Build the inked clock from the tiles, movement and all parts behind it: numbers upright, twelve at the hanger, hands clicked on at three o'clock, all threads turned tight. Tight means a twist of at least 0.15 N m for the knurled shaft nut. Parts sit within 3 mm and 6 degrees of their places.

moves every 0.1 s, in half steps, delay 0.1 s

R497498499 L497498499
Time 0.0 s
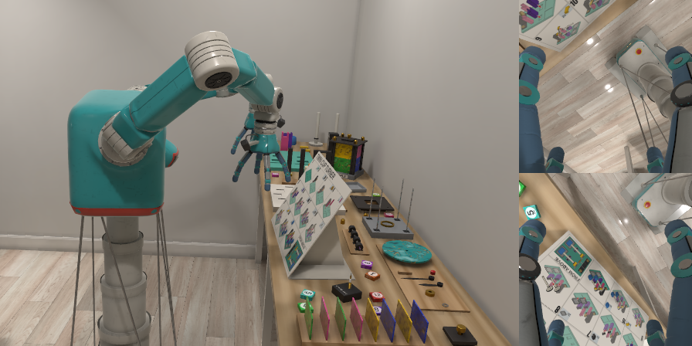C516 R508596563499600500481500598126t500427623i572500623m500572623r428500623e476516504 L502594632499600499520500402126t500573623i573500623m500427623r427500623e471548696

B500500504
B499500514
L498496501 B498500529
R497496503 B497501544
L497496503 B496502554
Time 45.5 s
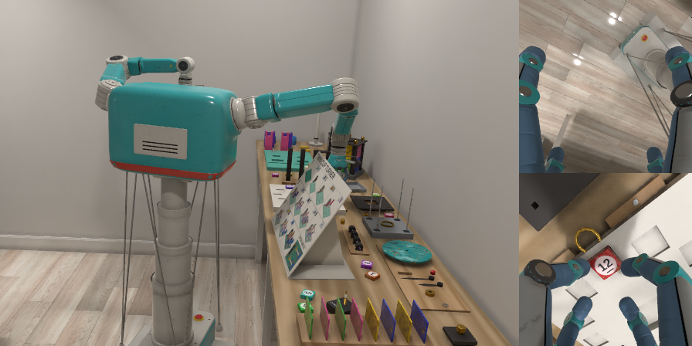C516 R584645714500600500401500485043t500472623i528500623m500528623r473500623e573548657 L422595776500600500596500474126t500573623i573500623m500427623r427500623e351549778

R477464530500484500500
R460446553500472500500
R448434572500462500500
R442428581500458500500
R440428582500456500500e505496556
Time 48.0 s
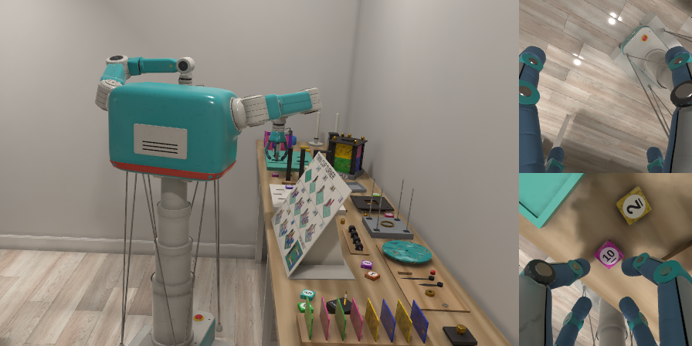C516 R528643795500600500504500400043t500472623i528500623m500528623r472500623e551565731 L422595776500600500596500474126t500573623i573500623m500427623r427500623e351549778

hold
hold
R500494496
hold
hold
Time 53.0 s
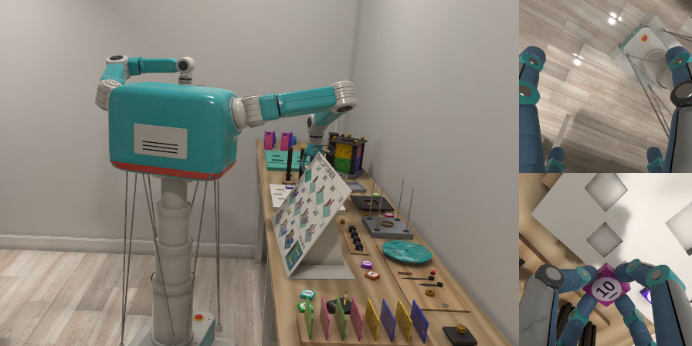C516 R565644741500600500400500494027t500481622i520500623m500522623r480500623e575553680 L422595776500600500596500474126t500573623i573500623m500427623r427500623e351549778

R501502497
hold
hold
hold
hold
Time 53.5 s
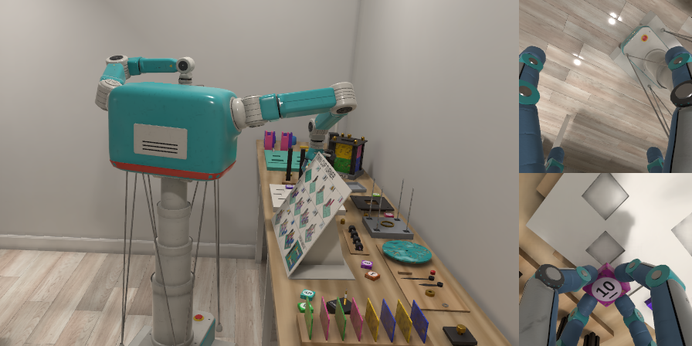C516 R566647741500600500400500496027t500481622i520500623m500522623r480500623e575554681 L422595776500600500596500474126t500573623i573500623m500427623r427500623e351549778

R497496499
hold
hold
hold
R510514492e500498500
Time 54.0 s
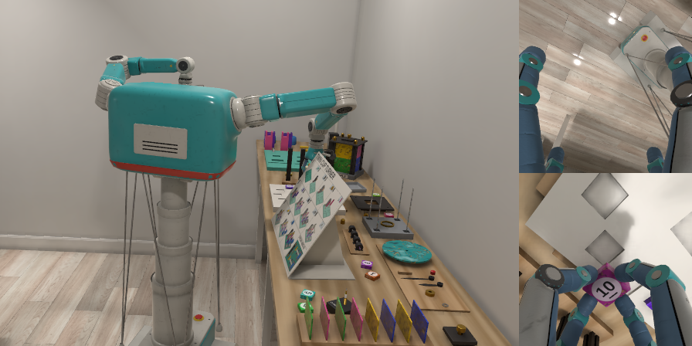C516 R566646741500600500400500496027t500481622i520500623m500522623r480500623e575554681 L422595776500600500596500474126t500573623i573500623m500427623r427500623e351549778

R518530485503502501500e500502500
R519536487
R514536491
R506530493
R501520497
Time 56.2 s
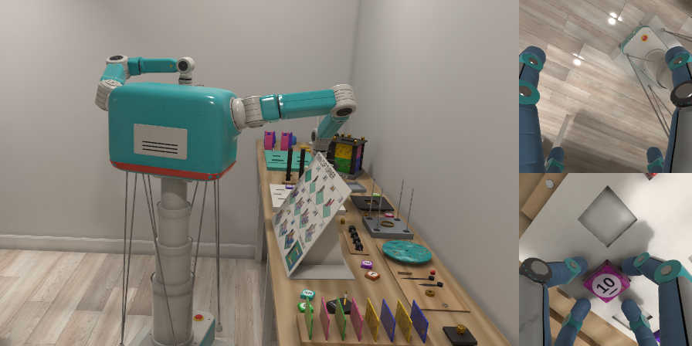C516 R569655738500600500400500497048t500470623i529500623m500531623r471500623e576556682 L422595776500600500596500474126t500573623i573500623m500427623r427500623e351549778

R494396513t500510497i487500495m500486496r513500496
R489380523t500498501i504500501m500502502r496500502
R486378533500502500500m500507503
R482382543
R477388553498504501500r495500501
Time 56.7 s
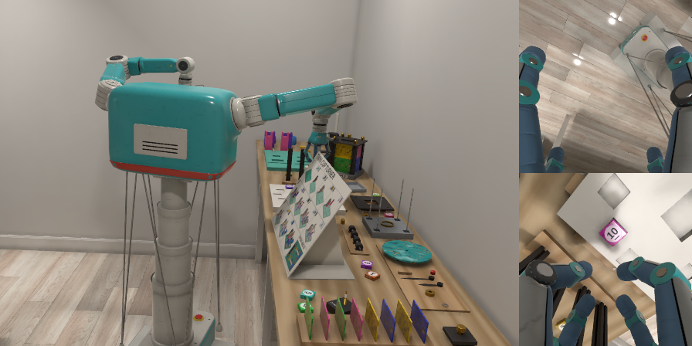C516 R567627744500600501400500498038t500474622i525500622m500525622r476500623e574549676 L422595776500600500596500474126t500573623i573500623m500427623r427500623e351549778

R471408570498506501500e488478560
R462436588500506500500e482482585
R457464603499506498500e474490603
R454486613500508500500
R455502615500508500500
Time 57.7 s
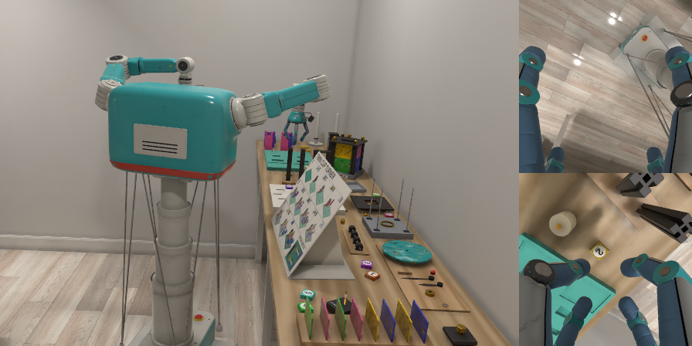C516 R548622793500600499400500510042t500472623i527500623m500527623r472500623e558551722 L422595776500600500596500474126t500573623i573500623m500427623r427500623e351549778

R484598538
R488576530502502499500
R494546517
R498518505
hold
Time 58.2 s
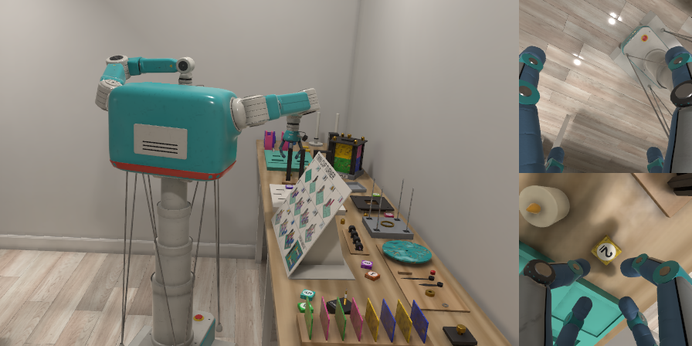C516 R545643802500600500401500512042t500472623i527500623m500527623r472500623e549566733 L422595776500600500596500474126t500573623i573500623m500427623r427500623e351549778

hold
hold
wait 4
R501514497t500499500i501500500m500501500
R500538496
R500562494
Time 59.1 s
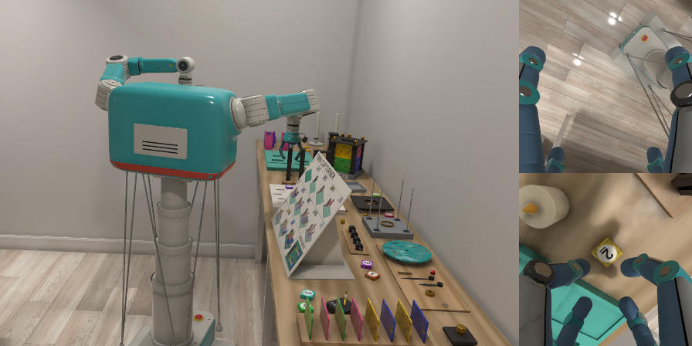C516 R545647801500600500401500512043t500472623i528500623m500528623r472500623e549569733 L422595776500600500596500474126t500573623i573500623m500427623r427500623e351549778

R500572496
R500562496
R499544498
R499522498500500500500
hold
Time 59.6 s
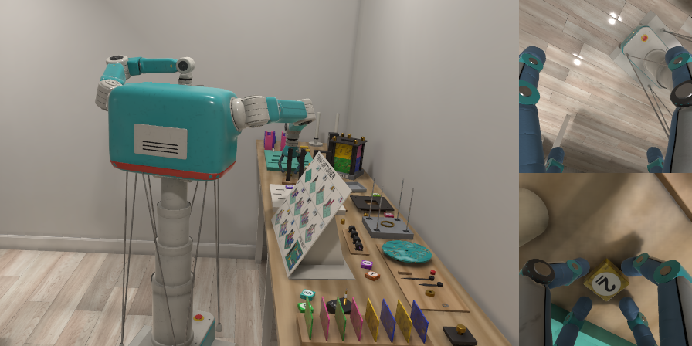C516 R545661801500600500401500511043t500472623i528500623m500528623r472500623e547577734 L422595776500600500596500474126t500573623i573500623m500427623r427500623e351549778

hold
R499496498
Rt500504500i497500500m500496500r504500500
Ri496500500r505500500
Rt500504500m500496500
Rt500504500i496500500m500496500r505500500
Rt500504500i496500500m500496500r505500500
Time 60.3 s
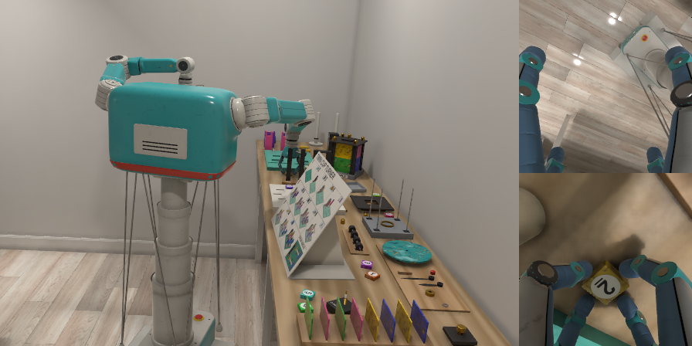C516 R545661801500600500401500511037t500475623i525500623m500525623r476500623e546578735 L422595776500600500596500474126t500573623i573500623m500427623r427500623e351549778

Rt500504500i496500500m500496500r505500500
Rt500504500i496500500m500495500r505500500
Rt500500501i499500500m500499500r501500500
Rt500503498i495500498m500495498r506500497
Rt500507496i489500495m500490495r511500494
R499494498t500509495i486500494m500487494r514500493
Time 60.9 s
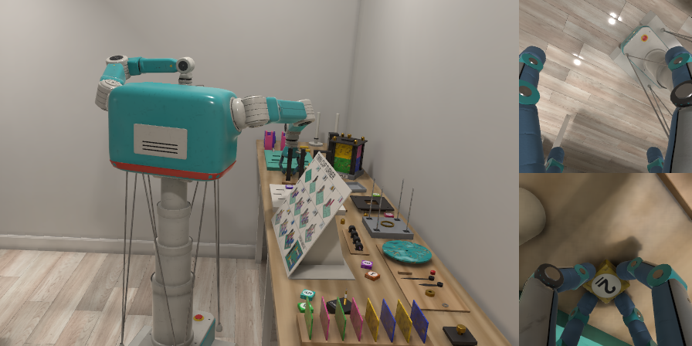C516 R545661801500600500401500511029t500479623i522500623m500521623r480500623e546578735 L422595776500600500596500474126t500573623i573500623m500427623r427500623e351549778

R499470498
R500440496500498500500t500508497
R502408489500492500500
R505384479500486500500
R509376467500474500500e538418458
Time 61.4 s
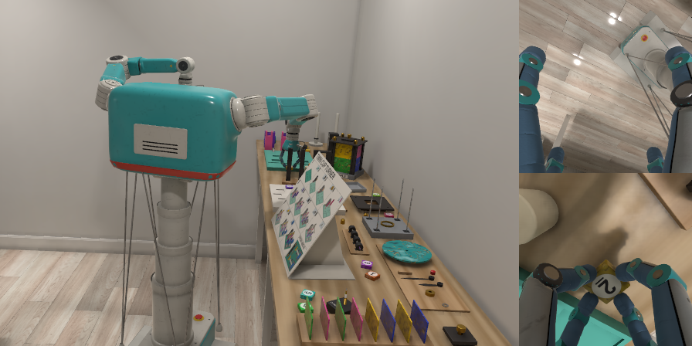C516 R545650800500600500400500509027t500480622i521500623m500520623r481500623e550570732 L422595776500600500596500474126t500573623i573500623m500427623r427500623e351549778

R511378453500464500500e539420449
R512380446500460500500
R513382444500456500500
R518398432500444500500
R521416418500432500500
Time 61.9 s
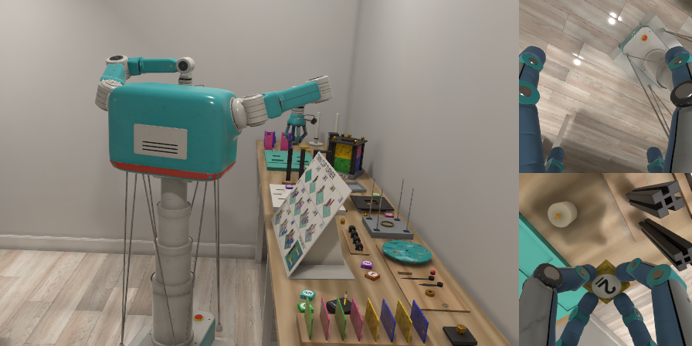C516 R548615787500600500404500472027t500480622i521500623m500520623r481500623e562548714 L422595776500600500596500474126t500573623i573500623m500427623r427500623e351549778

R525450406499424498500
R527482399499418498500
R526504397498416501500
R527514399498416501500
R527528399500416500500
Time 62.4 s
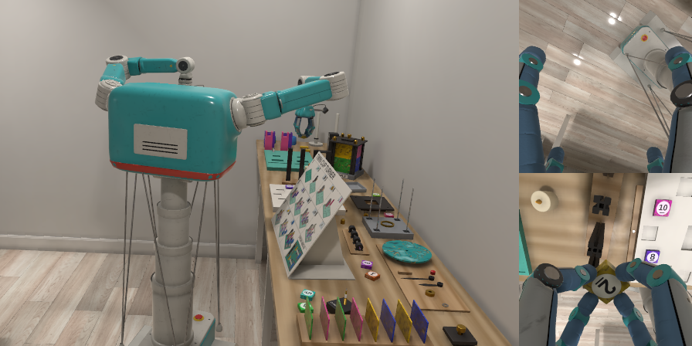C516 R554607764500600500441500419027t500480622i521500623m500520623r481500623e571545694 L422595776500600500596500474126t500573623i573500623m500427623r427500623e351549778

R526538397500416500500
R526546397499414498500
R527550399499414498500
R525550399500416500500
R527550399500414500500
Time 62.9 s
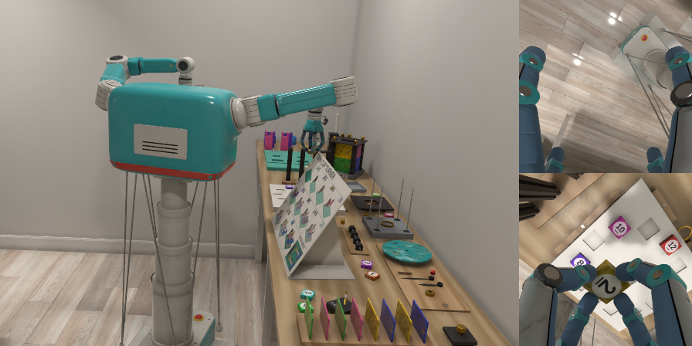C516 R561618736500600500516500401027t500480622i521500623m500520623r481500623e574547667 L422595776500600500596500474126t500573623i573500623m500427623r427500623e351549778

R527550399500414500500
R527552399500414500500e476494417
R527552399500414500500
R525550399500414500500
R527550399499416498500
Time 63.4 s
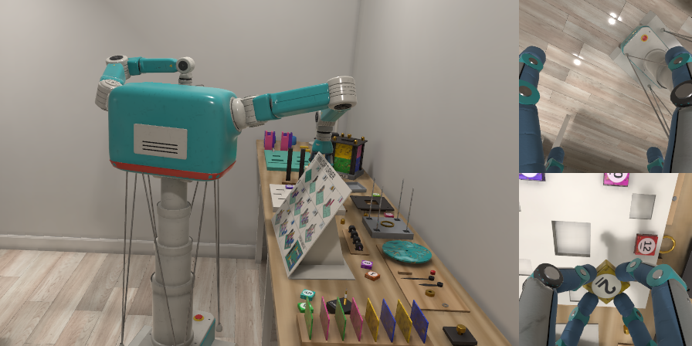C516 R569634706500600500586500449027t500480622i521500623m500520623r481500623e566544641 L422595776500600500596500474126t500573623i573500623m500427623r427500623e351549778

R525548406501420497500
R518546427500438500500
R512540453500458500500
R507522478500478500500
Re500506496
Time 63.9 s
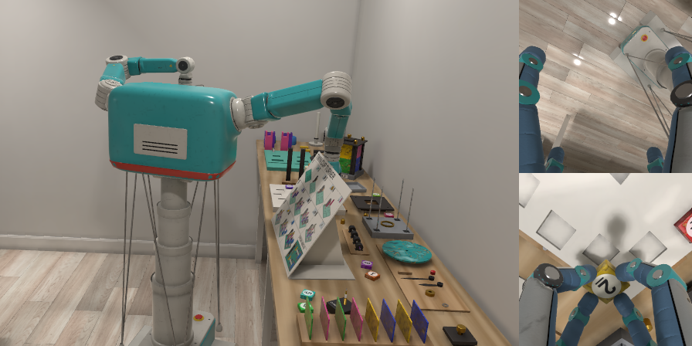C516 R574645687500600500600500501027t500480622i521500623m500520623r481500623e562542636 L422595776500600500596500474126t500573623i573500623m500427623r427500623e351549778

hold
hold
R489514506499502498500
R480528514499504498500
R481534513
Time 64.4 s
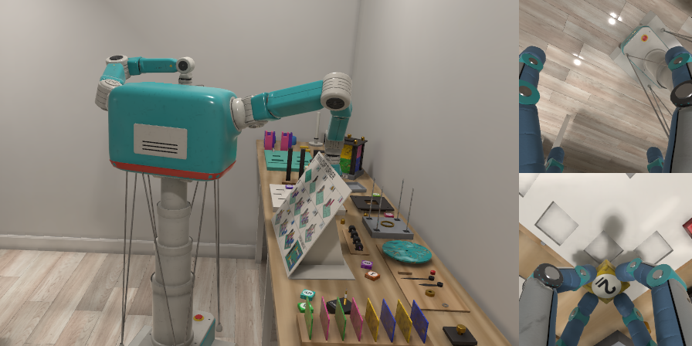C516 R573649687501600500600499503027t500480622i521500623m500520623r481500623e565544638 L422595776500600500596500474126t500573623i573500623m500427623r427500623e351549778

R488534509
R492526503
R497516499r512500495
R499508498
hold
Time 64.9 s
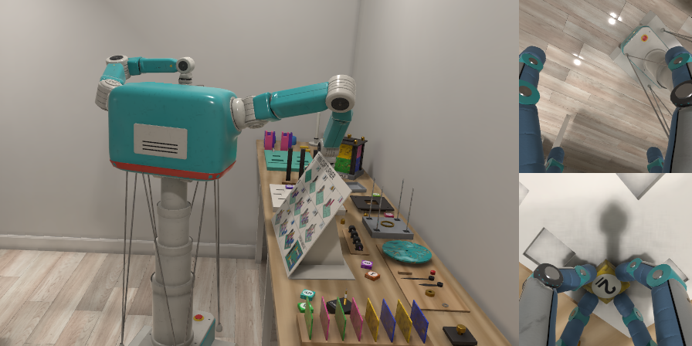C516 R570656689501600500600499502027t500480622i521500623m500520622r481500623e568545644 L422595776500600500596500474126t500573623i573500623m500427623r427500623e351549778

hold
Rt500504499i493500498m500494498r506500498
Rt500499500i499500500m500499500r501500500
Rt500498500i501500500m500502500r499500500
Rt500497500i503500500m500503500r497500500
Rt500497500i504500500m500504500r496500500
Rt500496500i505500500m500505500r493500500
Rt500496500r492500500
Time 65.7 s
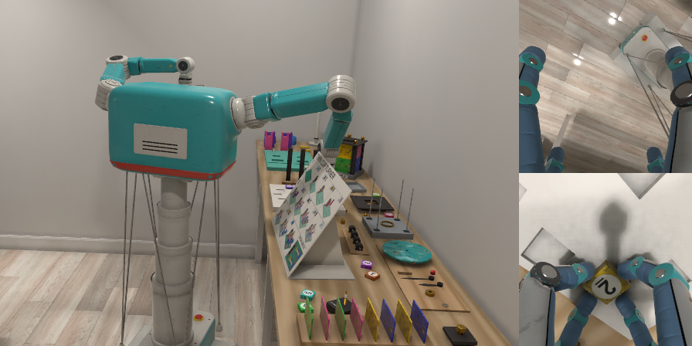C516 R570656689501600500600499502034t500476623i525500623m500524623r478500623e568546644 L422595776500600500596500474126t500573623i573500623m500427623r427500623e351549778

Ri502500500r492500500
Rr494500500
hold
R500482500500502500500
R502456499500504500500r499500501
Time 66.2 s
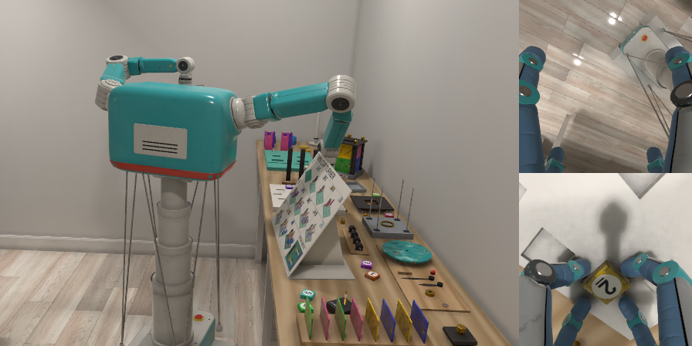C516 R570656689501600500600499502041t500473623i527500623m500527623r470500623e568546644 L422595776500600500596500474126t500573623i573500623m500427623r427500623e351549778

R511440502500524500500r502500500
R525442506500554500500
R538458510500576500500r503500500e491504480
R541480513501584502500
R540494511501586502500
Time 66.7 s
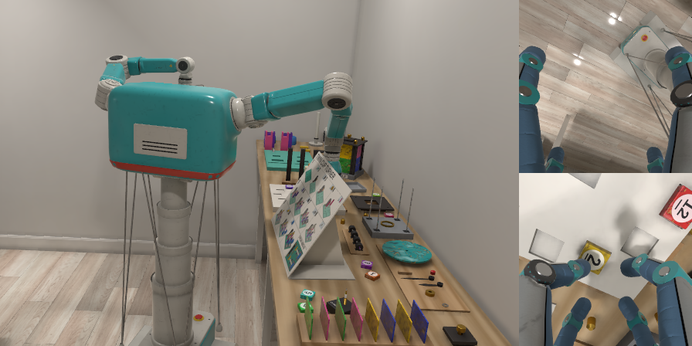C516 R575644690501600500595499468041t500473623i527500623m500527623r471500623e564543637 L422595776500600500596500474126t500573623i573500623m500427623r427500623e351549778

R541496508500586500500
R541496508500588500500
R541496506500588500500
R540498504500588500500
R539496503501586502500e506506511
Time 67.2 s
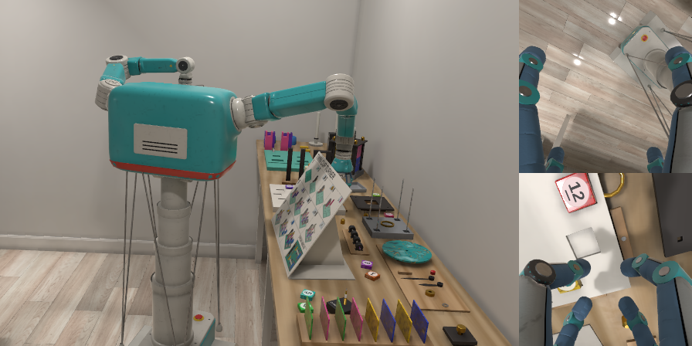C516 R587643693500600500541499409041t500473623i527500623m500527623r472500623e566544641 L422595776500600500596500474126t500573623i573500623m500427623r427500623e351549778

R539496503501586502500e507510508
R540496500500588500500
R540496498500586500500
R539498496500586500500
R540498498500588500500
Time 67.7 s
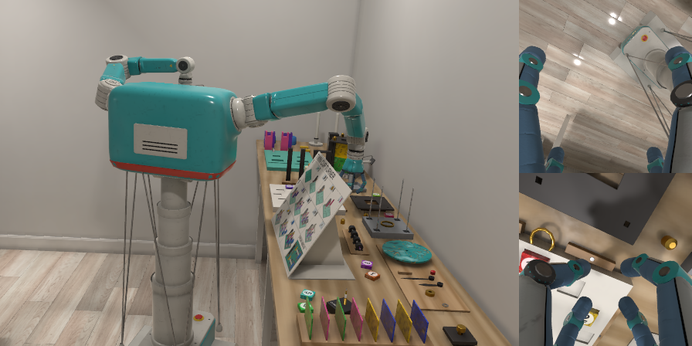C516 R597643693500600500462500408041t500473623i527500623m500527623r472500623e568545644 L422595776500600500596500474126t500573623i573500623m500427623r427500623e351549778

R539496496500588500500
R540496494500586500500
R540496492500586500500
R540498492500588500500
R539496490500588500500
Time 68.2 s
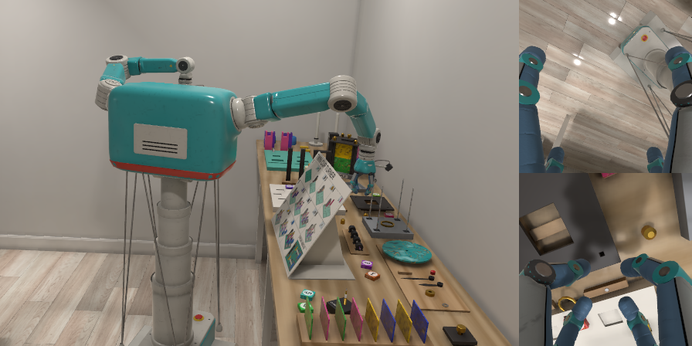C516 R609643692500600500404500472041t500473623i527500623m500527623r472500623e570546649 L422595776500600500596500474126t500573623i573500623m500427623r427500623e351549778

R538496488501588502500
R538496488501586502500
R539498486500586500500
R537498484500586500500
R536496482500588500500
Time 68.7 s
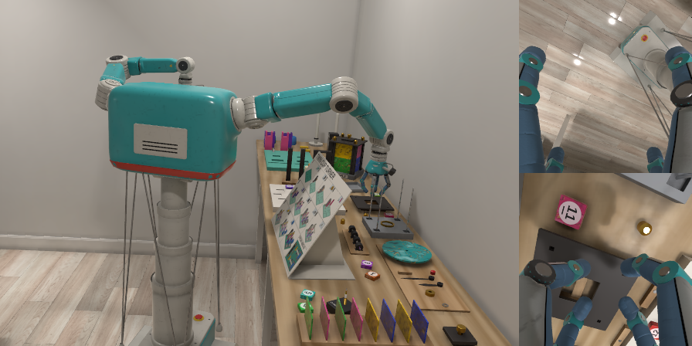C516 R620642689500600500414500551041t500473623i527500623m500527623r472500623e572548654 L422595776500600500596500474126t500573623i573500623m500427623r427500623e351549778

R538496482499588503500
R540496481501586502500
R539498479500586500500
R534498481500578500500
R524498485500560500500
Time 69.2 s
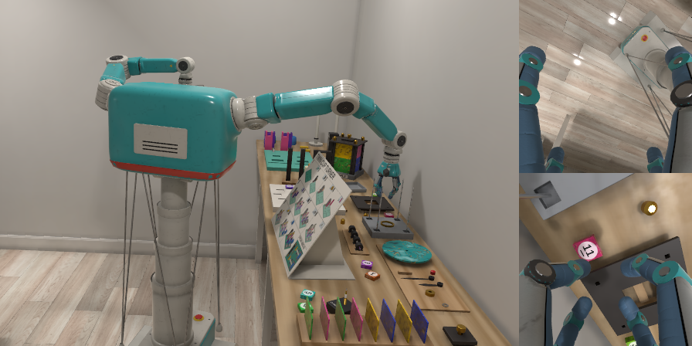C516 R630642684500600500477500597041t500473623i527500623m500527623r472500623e574551659 L422595776500600500596500474126t500573623i573500623m500427623r427500623e351549778

R515496488500538500500
R506498493
R501498497500504500500
hold
hold
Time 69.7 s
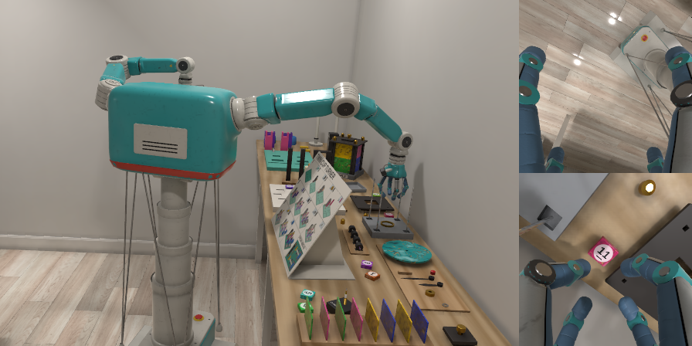C516 R633642682500600500501500600041t500473623i527500623m500527623r472500623e574552659 L422595776500600500596500474126t500573623i573500623m500427623r427500623e351549778

Rt500499500i501500500m500498500
Rm500494498
hold
Rm500494498
Rm500495498
Rm500495498
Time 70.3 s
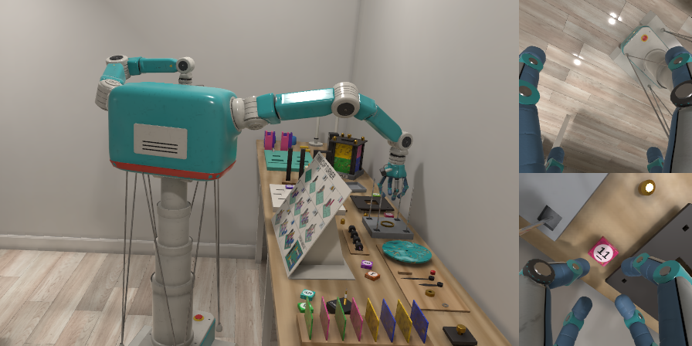C516 R633642682500600500501500600036t500472623i528500623m500521621r472500623e574552659 L422595776500600500596500474126t500573623i573500623m500427623r427500623e351549778

Rm500495498
Rm500495498
Rm500495497
Rm500495497
Rm500495497
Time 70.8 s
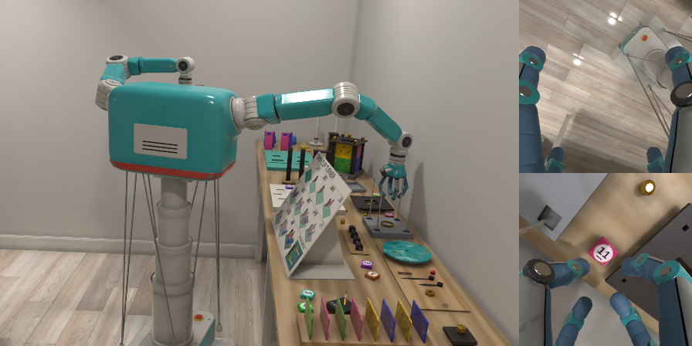C516 R633642682500600500501500600029t500472623i528500623m500514617r472500623e574552659 L422595776500600500596500474126t500573623i573500623m500427623r427500623e351549778

Rm500495497
Rm500495497
Rm500495497
Rm500495497
R500500500m500495497
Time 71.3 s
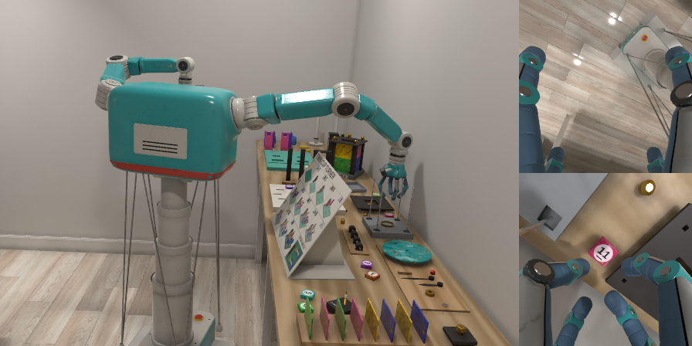C516 R633642682500600500501500600022t500472623i528500623m500507613r472500623e574552659 L422595776500600500596500474126t500573623i573500623m500427623r427500623e351549778

Rm500495497
Rm500496497
Rm500496496
Rm500496496
R499508498m500494495
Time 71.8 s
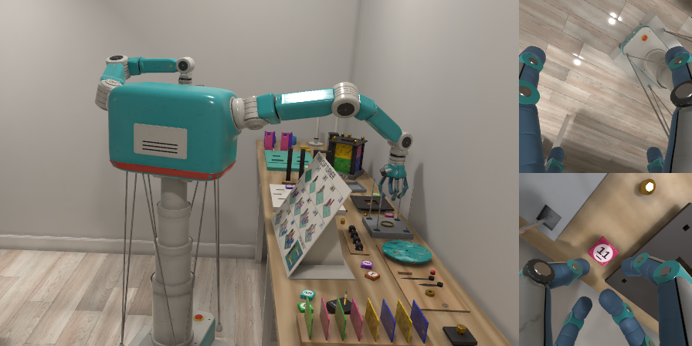C516 R633642682500600500501500600016t500472623i528500623m500502609r472500623e574552660 L422595776500600500596500474126t500573623i573500623m500427623r427500623e351549778

R499526496500498500500m500495495
R499548496m500495495
R499566496501498502500m500495494
R499568496m500495494
R499556498m500495494
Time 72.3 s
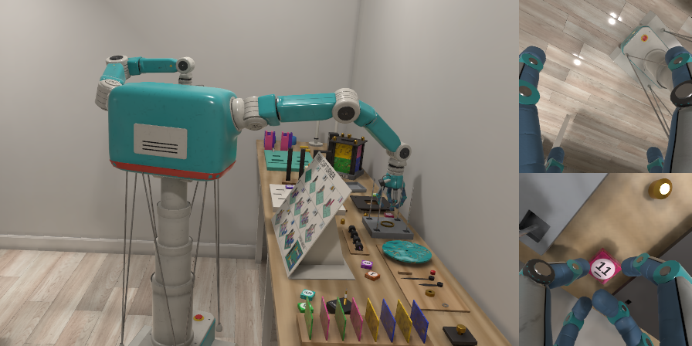C516 R633656681499600500499500600009t500472623i528500623m500494601r472500623e577560665 L422595776500600500596500474126t500573623i573500623m500427623r427500623e351549778

R499534498m500496494
Rm500496494
Rm500496494
R500496500m500496494
Rm500496494
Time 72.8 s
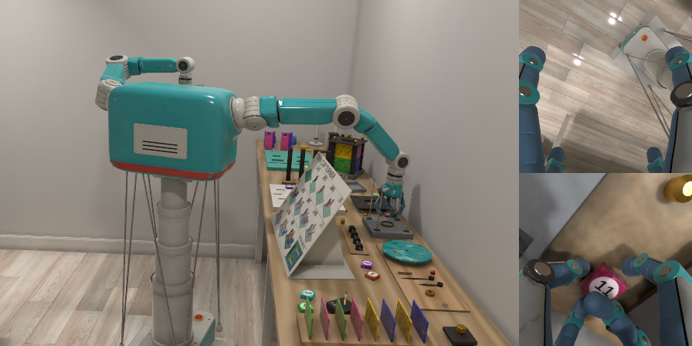C516 R633660681500600500499500600003t500472623i528500623m500489593r472500623e577563667 L422595776500600500596500474126t500573623i573500623m500427623r427500623e351549778

Ri497500501m500497494r503500501
Rm500497494
Ri497500501m500497494r503500501
Ri496500500m500497494r504500500
Ri495500499m500498494r505500499
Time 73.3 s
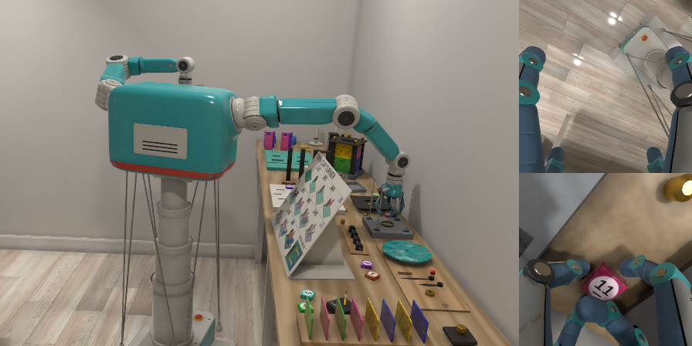C516 R633660681500600500499500600000t500472623i525500624m500484584r475500624e577563667 L422595776500600500596500474126t500573623i573500623m500427623r427500623e351549778

Ri495500499r505500499
Ri495500499m500500496r505500499
Ri495500500m500500498
Rr505500500
hold
Ri494500498r505500499
Ri492500497r507500497
Rr508500497
R499484498
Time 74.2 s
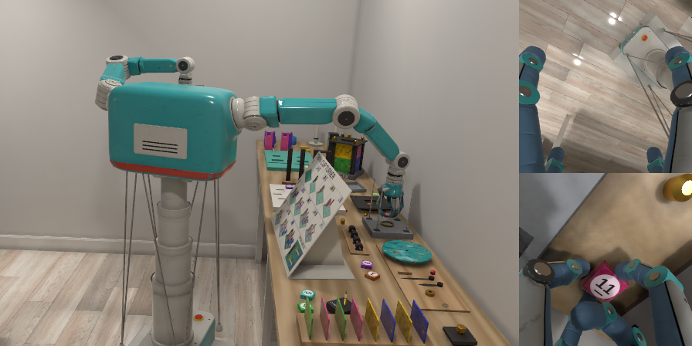C516 R633660681500600500499500600000t500472623i521500624m500483579r479500624e577563667 L422595776500600500596500474126t500573623i573500623m500427623r427500623e351549778

R499458498
R495428504499490498500
R483410513499472498500
R468420522500450500500
R456452531500430500500
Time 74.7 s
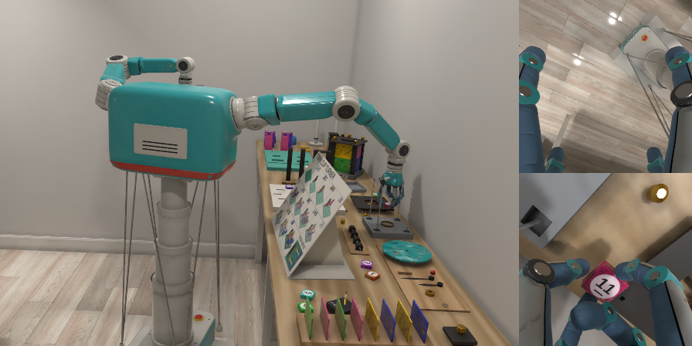C516 R631647683500600500490500600000t500472623i521500624m500483579r479500624e575554661 L422595776500600500596500474126t500573623i573500623m500427623r427500623e351549778

R449482536500418500500
R446494539500414500500
R446496539502414499500
R446496539502416499500
R446498539500416500500
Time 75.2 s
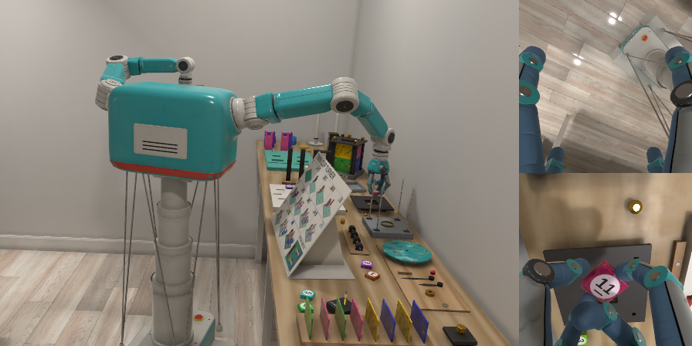C516 R618642693500600500426500567000t500472623i521500624m500483579r479500624e572548654 L422595776500600500596500474126t500573623i573500623m500427623r427500623e351549778

R446498539500416500500
R446496539502416499500
R446496539502416499500
R446498539502414499500
R446498539500414500500
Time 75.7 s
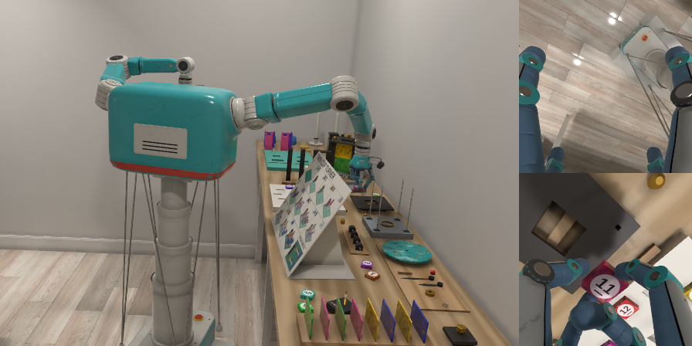C516 R602641705500600500401500486000t500472623i521500624m500483579r479500624e572547654 L422595776500600500596500474126t500573623i573500623m500427623r427500623e351549778

R447500536500416500500
R445500537502416499500
R445502537502416499500
R446504539500416500500
R448504538499416498500
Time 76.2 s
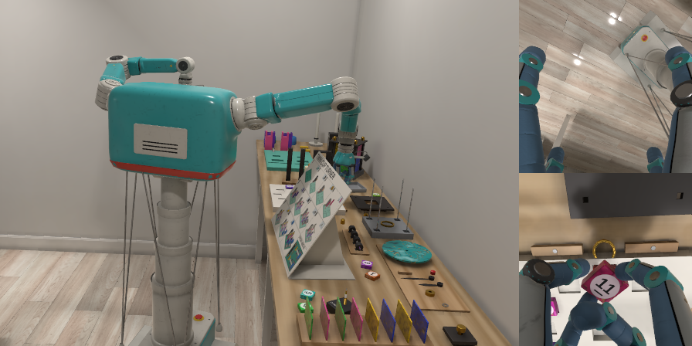C516 R588642715500600500441500420000t500472623i521500624m500483579r479500624e573548658 L422595776500600500596500474126t500573623i573500623m500427623r427500623e351549778

R448504538501414497500
R452508532502426499500
R466514523500448500500e506510528
R481514513500470500500e504506522
R491506505500486500500e501500515
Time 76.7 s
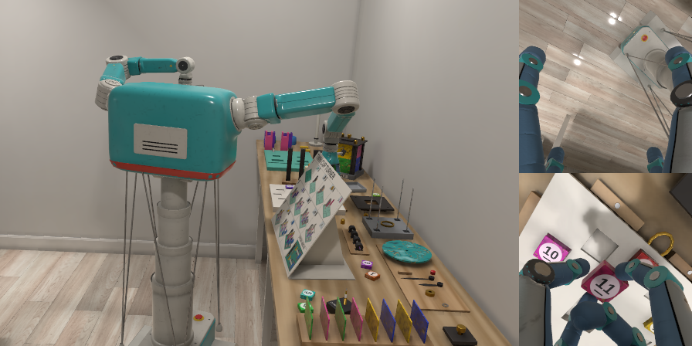C516 R577645724500600500498500400000t500472623i521500624m500483579r479500624e575551664 L422595776500600500596500474126t500573623i573500623m500427623r427500623e351549778

R497500499e501500502
hold
hold
hold
hold
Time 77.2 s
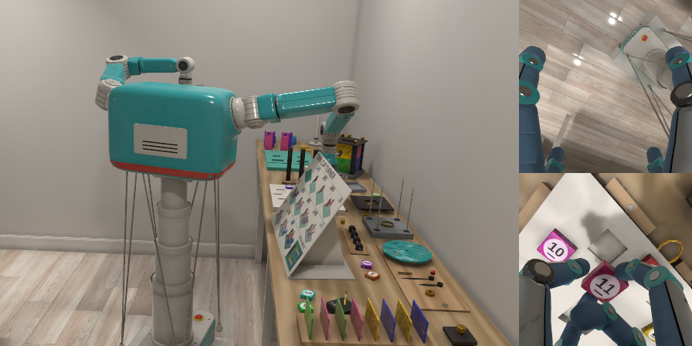C516 R576646725500600500504500400000t500472623i521500624m500483579r479500624e575551665 L422595776500600500596500474126t500573623i573500623m500427623r427500623e351549778

R511512507500502500500
R520528514
R518536515501502502500
R512536509
R505528502
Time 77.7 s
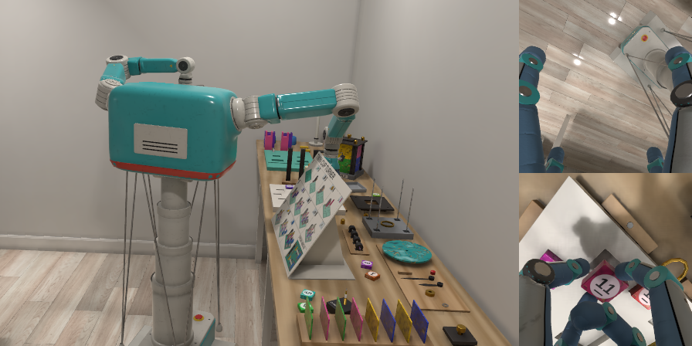C516 R579653727499600500502500400000t500472623i521500624m500483579r479500624e576554670 L422595776500600500596500474126t500573623i573500623m500427623r427500623e351549778

R500518500
hold
hold
Ri497500499r504500498
Rr505500498
